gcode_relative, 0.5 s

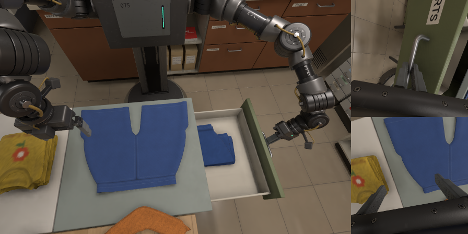R 601 -246 1024, 0 0 -100, 0 100 0, 110. L 616 484 764, 17 -62 -77, 0 -78 63, 10. Base. Camera 833 32 1523, -45 8 -89, 12 99 3

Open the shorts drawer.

T2 G91 G1 X0.2 Y12.7 Z0.0 A1.2 B-0.8 C1.0 S0.1
